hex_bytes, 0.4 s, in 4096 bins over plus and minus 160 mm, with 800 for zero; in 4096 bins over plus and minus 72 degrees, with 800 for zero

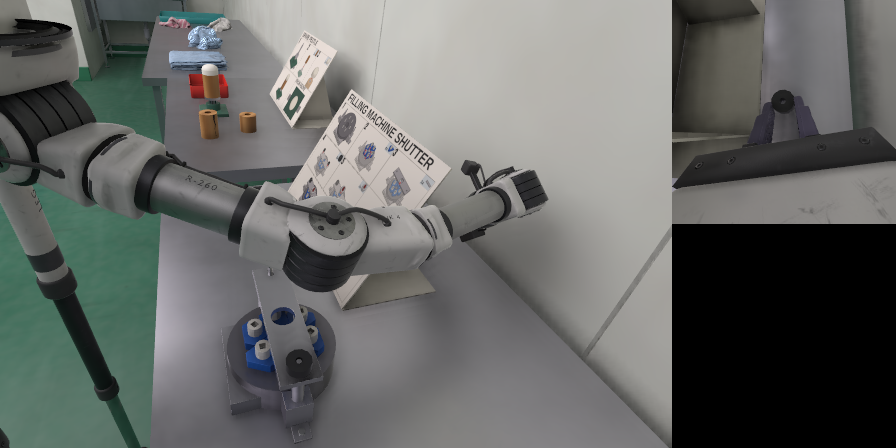R 245 446 668, -34 75 57, 87 1 50, 29. Base. Camera 503, 5 56 83, 100 -8 0

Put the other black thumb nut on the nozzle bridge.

B388004F578E7C488FFF7800800800
